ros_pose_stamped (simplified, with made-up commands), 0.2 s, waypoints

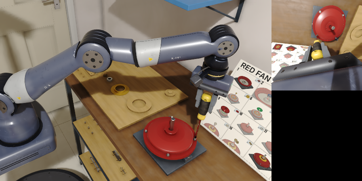R 567 -407 215, 0 0 -100, -40 92 0, 31. Base. Camera 52 -738 715, 46 63 -62, 82 -57 3
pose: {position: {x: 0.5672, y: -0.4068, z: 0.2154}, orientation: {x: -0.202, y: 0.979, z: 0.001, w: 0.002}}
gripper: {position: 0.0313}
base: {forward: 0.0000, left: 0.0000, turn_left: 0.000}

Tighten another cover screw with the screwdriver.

pose: {position: {x: 0.5677, y: -0.4072, z: 0.2136}, orientation: {x: -0.199, y: 0.980, z: 0.002, w: 0.003}}
gripper: {position: 0.0218}
base: {forward: 0.0000, left: -0.0002, turn_left: 0.000}
